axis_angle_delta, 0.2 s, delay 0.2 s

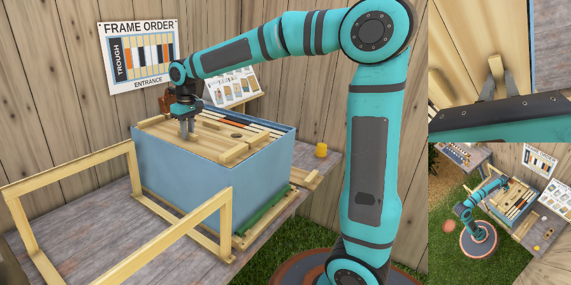R 676 -54 312, 1 0 -100, 13 99 0, 22. Base. Camera 95 644 716, 50 -75 -44, -83 -55 -1

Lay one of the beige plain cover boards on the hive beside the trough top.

position: 0.0 0.0 -0.1; rotation: 0.98 -0.01 0.22 0.2; gripper: 3.4
base: 0.0 0.0 0.0
